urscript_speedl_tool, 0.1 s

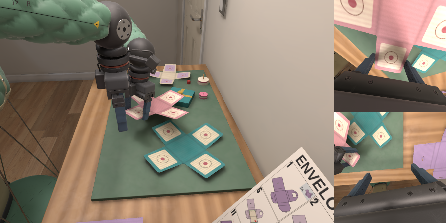R -114 339 468, 0 100 0, 21 0 -98, 110. L -107 475 655, -12 98 -12, 75 1 -66, 79. Base. Camera 586, 0 59 81, 100 0 0

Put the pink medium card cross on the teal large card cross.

speedl(in_tool([0.000, 0.000, 0.000, 0.00, 0.00, 0.00]), a=5) # right
rq_move(0) # right
speedl(in_tool([-0.047, 0.224, 0.002, 0.07, -0.04, 0.29]), a=5) # left
rq_move(81) # left
set_base([0.000, 0.000, 0.00])
